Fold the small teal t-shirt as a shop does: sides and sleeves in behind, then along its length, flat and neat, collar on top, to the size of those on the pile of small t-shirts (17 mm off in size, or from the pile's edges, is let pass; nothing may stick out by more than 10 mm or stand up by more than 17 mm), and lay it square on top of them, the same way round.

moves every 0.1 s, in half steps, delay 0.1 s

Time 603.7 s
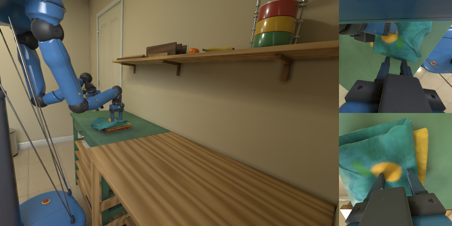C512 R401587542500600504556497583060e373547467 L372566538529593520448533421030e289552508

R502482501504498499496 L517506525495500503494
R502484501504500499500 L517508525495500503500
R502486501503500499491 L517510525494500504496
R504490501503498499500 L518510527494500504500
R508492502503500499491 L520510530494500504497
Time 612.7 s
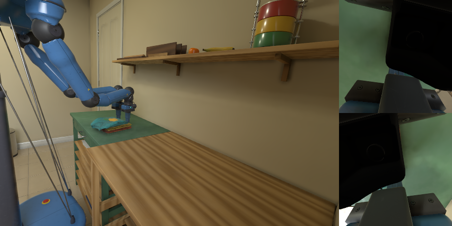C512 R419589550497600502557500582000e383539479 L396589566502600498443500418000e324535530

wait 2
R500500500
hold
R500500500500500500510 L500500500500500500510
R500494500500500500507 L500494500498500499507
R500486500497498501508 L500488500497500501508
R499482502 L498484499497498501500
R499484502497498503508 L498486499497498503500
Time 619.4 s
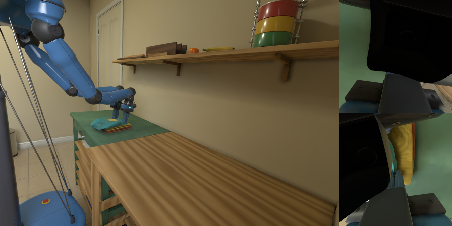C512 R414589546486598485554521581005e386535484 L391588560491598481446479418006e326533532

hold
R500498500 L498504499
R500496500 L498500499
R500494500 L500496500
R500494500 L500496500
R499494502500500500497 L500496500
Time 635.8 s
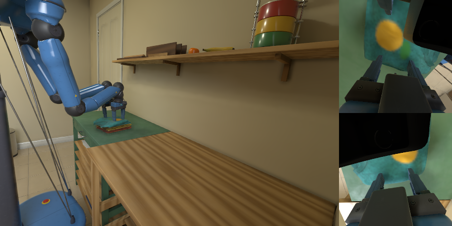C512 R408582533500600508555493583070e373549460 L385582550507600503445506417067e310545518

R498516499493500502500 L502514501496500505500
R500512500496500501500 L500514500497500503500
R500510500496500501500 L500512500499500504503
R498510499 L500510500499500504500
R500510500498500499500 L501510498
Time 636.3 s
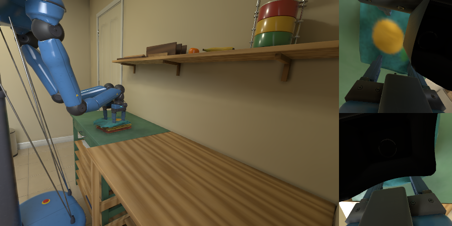C512 R408586533499600503555498583070e374548462 L385586550503600500444502417067e312544520

R500510500498500499500 L500510500499500502500
R499508502497500501500 L498508499499500502500
R500508500 L500506500499500502497
R500506500498500499500 L500506500
L500504500
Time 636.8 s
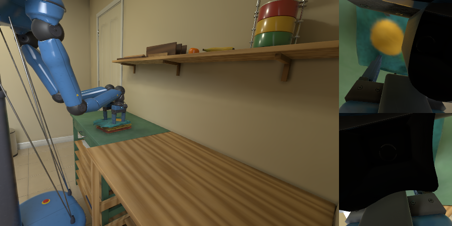C512 R408588533499600501555500583070e374548462 L385588550502600499444500417070e312544520

R500504500 L498502499500500500496
hold
L500502500500500500503
R500502500
hold
hold
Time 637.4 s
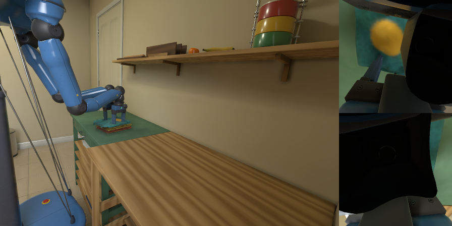C512 R408588533499600501555500583070e374548463 L385588550502600499444500417067e312544520

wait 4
L499502502
hold
hold
R501502503 L499504502
hold
R501502503
R501502503 L501502504
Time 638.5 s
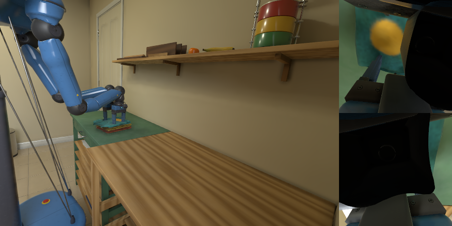C512 R408588533499600501555500583070e374548463 L385588550502600499444500417069e312544520

R503502505
R503502505 L501502504
R502502507 L500502506
R504502508 L499502508
R504502508
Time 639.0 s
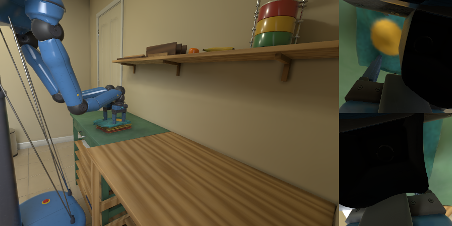C512 R408588534499600501555500583070e374547464 L385588551501600499444500417069e312544520

R504502508 L500502506
R503502509 L501502509
R503502509 L501502509
R503502509 L501502509
hold
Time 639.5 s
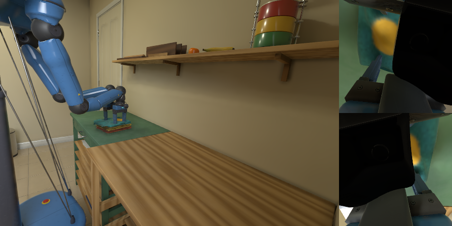C512 R409588536499600501555500583070e375547466 L385588552501600499444500417069e313544521

L501502504
R501502503
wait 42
R502498501 L501496503
R502492501502500501500 L501492503
R501488503504500499500 L501488503501500498500
R499488502504500499503 L499486502501500496503
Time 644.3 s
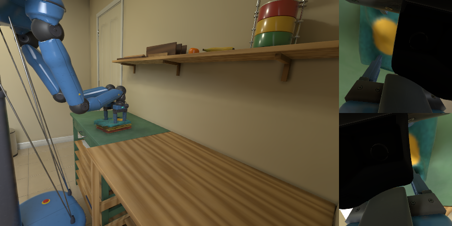C512 R409587536498600502555500583070e375547466 L385587553502600499444500417069e313544521

R498484499504500499500 L498482499504500495500
R499482497504500499506 L499480497504500495507
R499480497506500500500 L499480497504500495500
R499478496509500499505 L497478495504500493504
R498474493509500497500 L496476492505500491500
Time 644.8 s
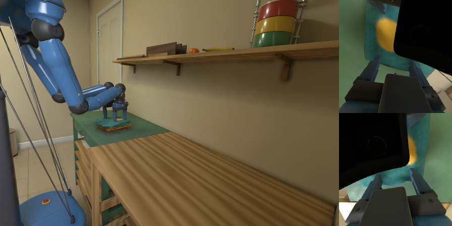C512 R409582536499600507555495583081e375548463 L385582552507600502445506417081e310545520

R495472490511500497504 L495472490505502491505
R494472485513500498500 L494470487508502490500
R494470485513500498505 L492470487508500488504
R494468485513498498500 L492470487508500488500
R494468487512498496500 L494470487508500490500
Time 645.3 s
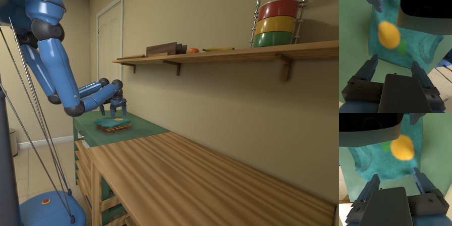C512 R407574533501598519555483582090e372550457 L383574549517598509445517418090e305548516

R493472489512500496500 L496470488507500492500
R495472490511500497500 L493472489507502492500
R495472490509500497500 L493472489509502492500
R495470490510500495503 L494470487509500492503
R493470489510500495500 L494470487507500492500
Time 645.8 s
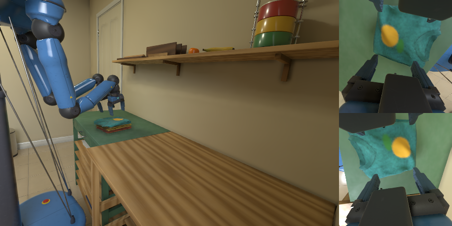C512 R406566530505595529554472580090e369551452 L382566546525595516446528420090e301549513

R493472489510498495504 L493470489507500492504
R493472489510498495500 L493472489509500492500
R495472490509500497500 L495474490509500492500
R498482493507500498500 L498484493
L499494497
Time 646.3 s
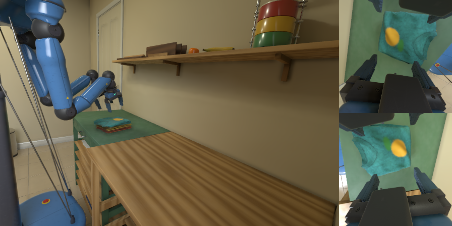C512 R404558527509592538552463577094e367552448 L380558543532592523449537423094e298550511

hold
hold
hold
hold
R511512493496500501493 L487512508497500503492
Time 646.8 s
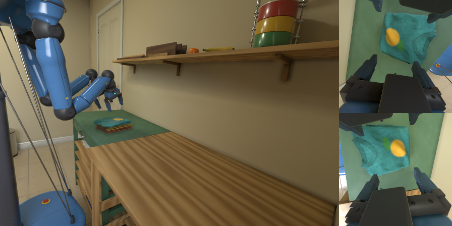C512 R404558527509592539551462577094e367552448 L380558543532592523449537423094e298550511

R525524489491502503486 L475524517496500507483
R528528490491502503500 L472528520493500508500
R528528490491500503479 L473528518493500508475
R524528491489500503500 L475528517493498508500
R522528490489502503493 L479530514493498508487
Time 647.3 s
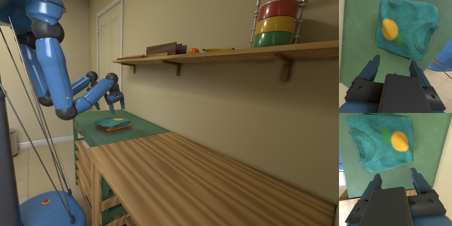C512 R411565524507595531553470579073e370551450 L374565547526595518447530421069e295551512

R518530491489502503500 L481530513495500509500
R517530493489500503500 L484530511495500509497
R516530495489500503500 L486530510492498510500
R514530496489502503495 L487532508492498510496
R512532496487502502500 L489532507492500510500
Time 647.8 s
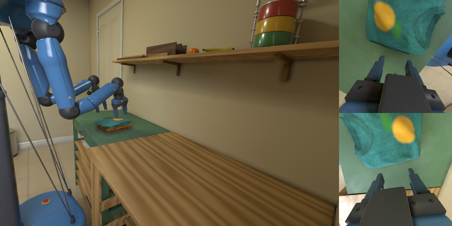C512 R416573523504598521554481582061e372551452 L369573551517598512446520418052e294551513

R509534497487500502500 L489532507492500512497
R509534497487500502500 L490532505494498513500
R508532496489500503495 L492532504494498511496
R505530497489500501500 L494532504493500508500
R504528499491502501500 L495530503494500506500
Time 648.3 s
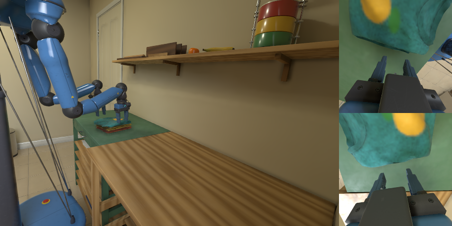C512 R418583522502600509555492583056e374550455 L367583552507600505445508417046e296550514

R502528501493502502500 L497528501496500507500
R500528500493500502500 L500528500496500505500
R500528500493500502500 L500528500496500505500
R500526500496500501500 L500526500
R498522499497500501500 L501520498499500502500
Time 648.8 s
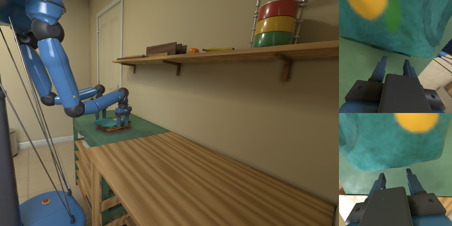C512 R419591522500600501556499583056e375549457 L366591553501600501444501417046e297550515

R498516499 L501514498499500502500
R497508501498500499500 L503510497
R496506501 L506506496
R495504503 L508502496
R495502503 L508500496
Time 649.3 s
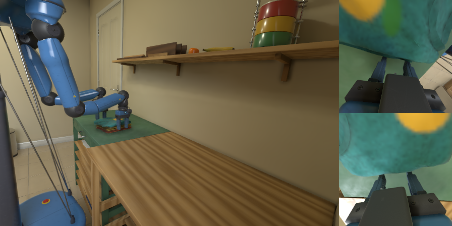C512 R418594522500600500556500583056e374549457 L367594552500600500444500417046e297550515

R497500503 L506500496
L504500495
R497498501 L505500497
R497498501 L505500497
R497500501 L503500497
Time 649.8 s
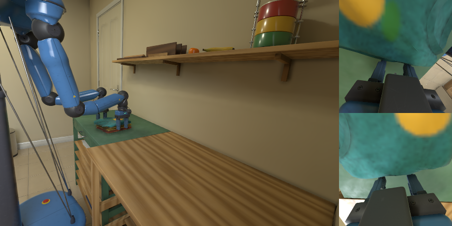C512 R417594523500600500556500583056e374549457 L369594551500600500444500417046e298549515

R497500501 L503500497
L505498497
R497498501 L505498497
L503500497
hold
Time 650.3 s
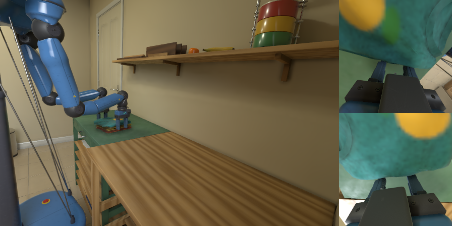C512 R417594523500600500555500583056e374549457 L370594550500600500444500417046e299549515

R500500500 L501500498
hold
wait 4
R497500501 L503498499
L503498497
R497500501 L503500497
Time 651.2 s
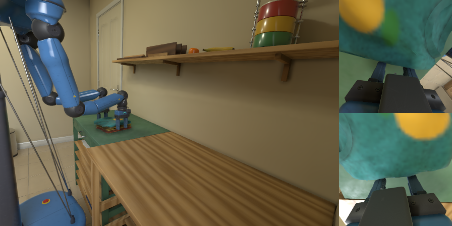C512 R417594523500600500555500583056e374549457 L370594550500600501444500417046e299549515

L505500497
R495500503 L505500497
L505500497
L506500496
R495500503
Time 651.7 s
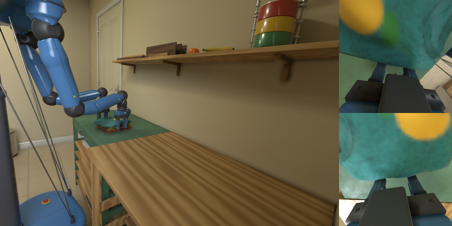C512 R416594523501600499555500583056e374549457 L370594549499600501444500417046e300549515

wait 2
R496500505 L508498501
R498500508 L510498503
R499500510 L511498504
R501500511 L513498506
R502500513 L513498506
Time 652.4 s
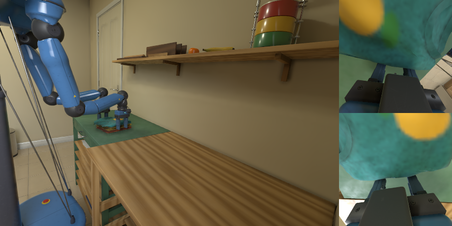C512 R417594524501600499555500583056e375549458 L371595550499600501444500417046e301549516

R502500513 L513498506
R502500513 L512498508
R502500513 L512498508
R502500513 L514498509
R504500514 L514498509
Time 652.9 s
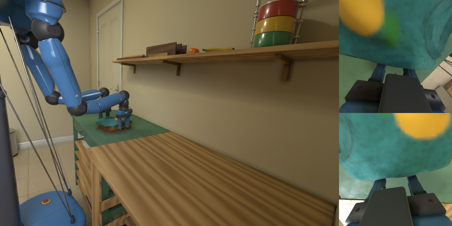C512 R419594527501600499555500584056e376548461 L373594553499600501444500417046e303548518

R503500516 L514498509
R503500516 L513498511
R503500516 L515498511
R505500516 L515498511
R505500516 L515498511
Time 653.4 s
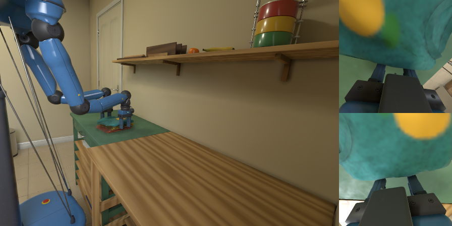C512 R421594530501600499555500584056e378547464 L375594556499600501444500417046e306547520

R505500516 L513500511
R505500516 L514500509
R503500516 L516498509
R504500514 L515498511
R503500516 L514498509
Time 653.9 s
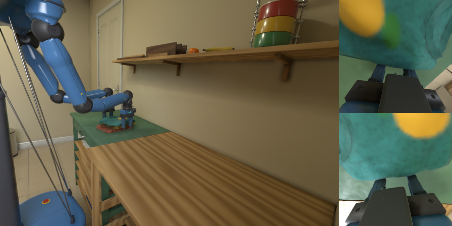C512 R424594533501600499555500584056e381545467 L378595560499600501444500417046e309545522

R503500516 L514498509
R502500513 L514498509
R502500513 L512498508
R502500513 L513498506
R500500513 L511498506
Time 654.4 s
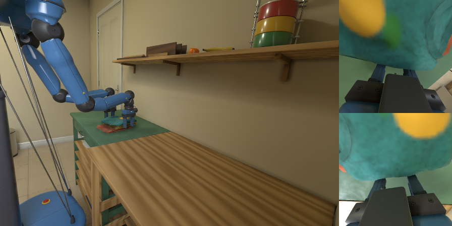C512 R426594536501600499555500584056e382544470 L380595562499600501444500417046e311544524

R501500511 L511498506
R499500510 L511498506
R499500508 L511498504
hold
R496500505
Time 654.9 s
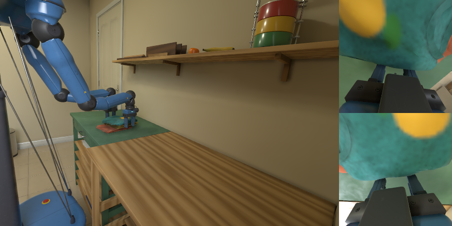C512 R427594538501600499555500584056e383543471 L381595564499600501444500417046e312543525

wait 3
R493500502 L504498495
R492500499 L501498492
R489500496 L499498489
R487500494 L497498489
R486500491 L498498487
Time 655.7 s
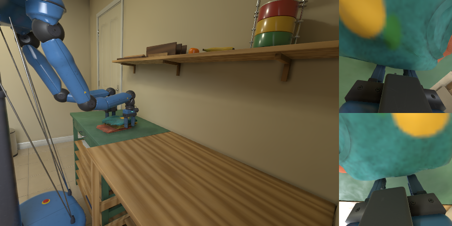C512 R426594537501600499555500584056e382543470 L380595563499600501444500417046e311544524

R486500491 L496498486
R486500491 L496498486
R484500491 L496500486
R484500491 L495500484
R485500489 L493498483
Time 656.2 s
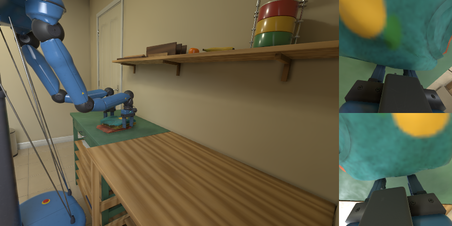C512 R424594534501600499555500583056e380545467 L378595560499600501444500417046e308545522

R483500488 L495498484
R483500488 L495498484
R483500488 L495498484
R485500489 L495498484
R484500491 L493498483
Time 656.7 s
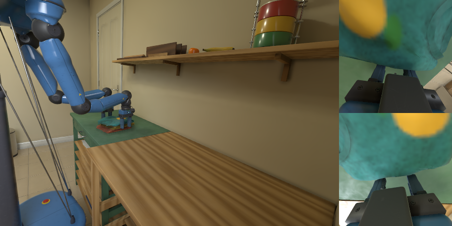C512 R421594530501600499555500583056e378547463 L375594557499600501444500417046e305547519

R484500491 L493498483
R485500489 L495500484
R485500489 L496500486
R484500491 L496498486
R485500493 L496498486
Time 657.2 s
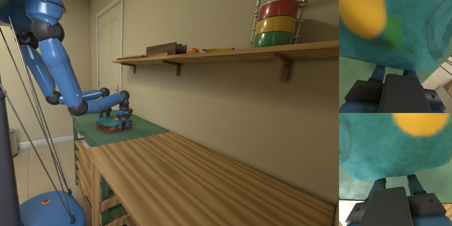C512 R418594527501600500555500583056e375548460 L372595553499600501444500417046e302548517

R487500494 L498498487
R487500494 L498498487
R487500494 L497498489
R489500494 L499498491
R495500496 L499498496
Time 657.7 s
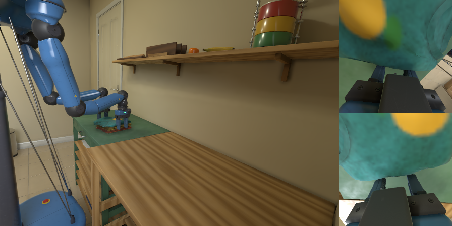C512 R416594524501600500555500584056e374549458 L370594551499600501444500417046e300549516

R501500496 L497500501
R504500495 L494500504
R506500496 L492500504
R506498496 L492500504
R508498496500500500505 L494500504500500500506
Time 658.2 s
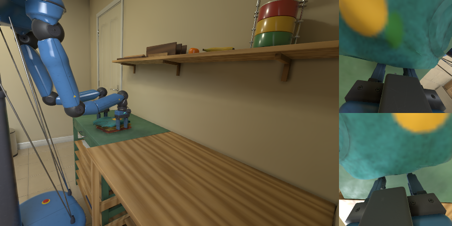C512 R417595523500600500555500583056e374549457 L369595551500600500444500417046e298549516

R507502498 L496500507
R506504500502500501509 L497502510498500499512
R506506500 L498506512
R504508499501500503512 L501510515498500499517
R504510501 L503510516
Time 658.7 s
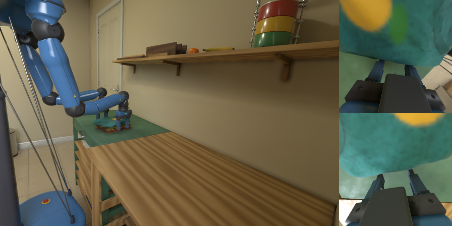C512 R419596523500600501555500583070e375549457 L368596554500600499444500417063e299549517

R505510504500500500504 L504508514501500498504
R505508504500500500500 L506508513
R503508503501500503504 L507508511499500497504
R503508503 L507508511
R503508503502500501504 L506508508500500500505
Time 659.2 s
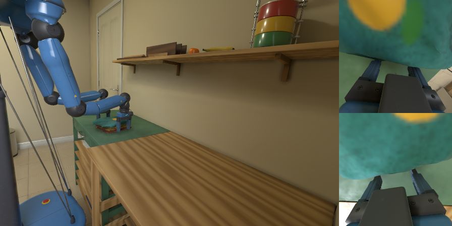C512 R420598524498600501555500583078e376549458 L370598557502600498444500417071e300549518

R501506504 L508506509501500498500
R501506504 L508506509
R501504503
R500502500499500502500
L500500500
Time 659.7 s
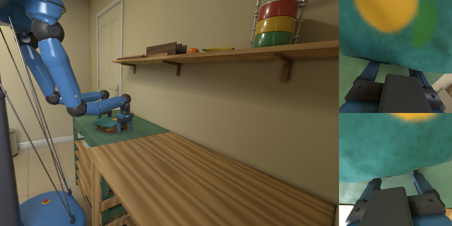C512 R421600525498600502555500583082e376549459 L371600559503600499444500417076e301548519

hold
hold
L501500498
R497498501 L503500497
R496498501
R495500503 L503498497
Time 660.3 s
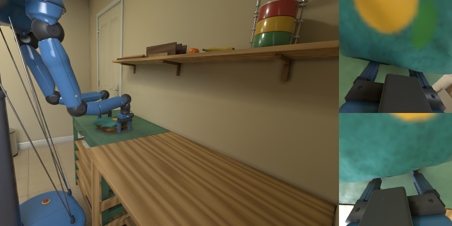C512 R420600525497600502555500583082e376549459 L372600559503600499444500417076e302548519

L505500497
R497500503 L505500497
R495500503 L506500496
R495498503 L506498496
R495498503 L506498496
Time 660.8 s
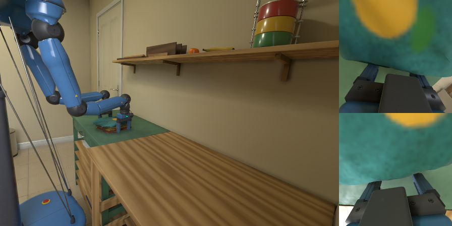C512 R419600526497600502555500583082e376549459 L373600558503600499444500417076e303548519

R494500504 L506500496
R494500504 L506500496
R495500503 L506500496498500499497
R493500502 L506500496498500499509
R492500504 L508500494
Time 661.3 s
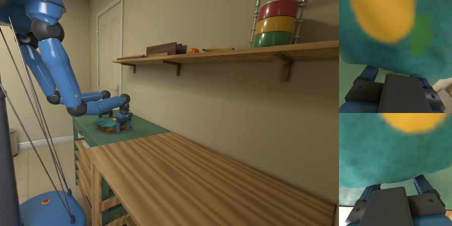C512 R418600526497600502556500583082e376548459 L374600557502600498444499417075e303547519

R491500503
R491500503 L511498497
L511498497
hold
hold
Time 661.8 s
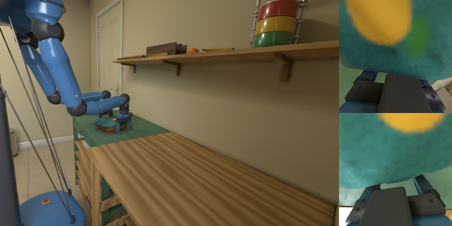C512 R418600527498600501557500582083e376548459 L374600557501600498443499418076e304547520

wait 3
R492500504 L513498500
R494500506 L514498502
R497500510 L515498505
R499500510 L516498507
R498500512 L518498510
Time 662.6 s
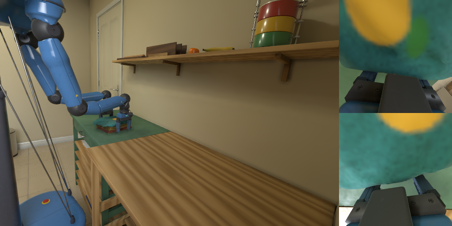C512 R419600528498600501557500582083e377548461 L375600558501600498443499418076e305547520

R498502512 L518498510
R498502512 L518498510
R498500512 L518498510
R500500513 L519498513
R499500515 L519498513
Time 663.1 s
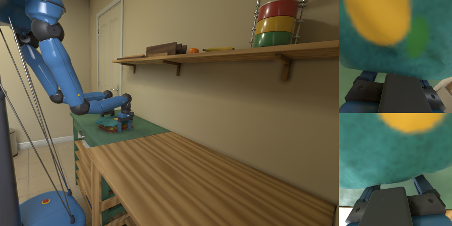C512 R421600530498600501557500582083e378547463 L377600560501600498443498418076e307546522

R501502515 L519498513
R501502515 L519498513
R501500515 L519498513
R501500515 L519496513
R502500513 L519496513
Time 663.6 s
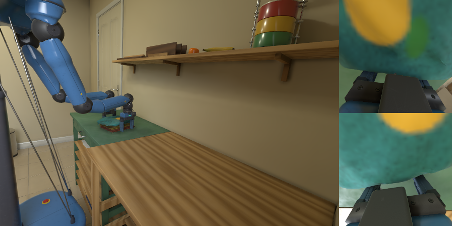C512 R423600534498600501557500582083e381545466 L379600564501600498443499418076e310544524

R502500513 L519496513
R501500515 L519496513
R499500515 L517498512
R499500515 L517498512
R501500515 L517496512
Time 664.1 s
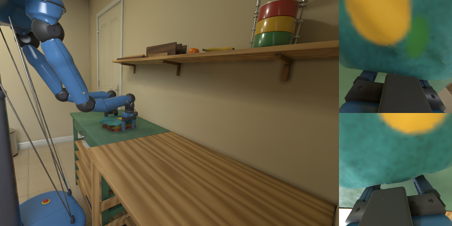C512 R426600537498600501556500583082e383544470 L382600567501600498443499418076e313542527

R502500513 L517496512
R500500513 L516498509
R500500513 L516498509
R501500511 L516496509
R499500510 L515498507
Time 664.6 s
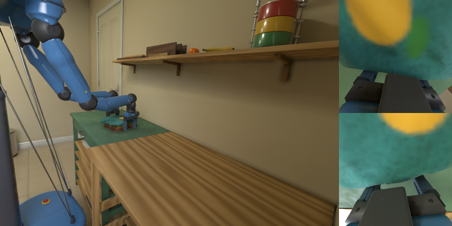C512 R428600540498600501556500583082e385542472 L384600570501600498443499418076e315541529

R499500510 L513498506
R499500510 L513498506
R497500510 L513498506
R496500507
hold
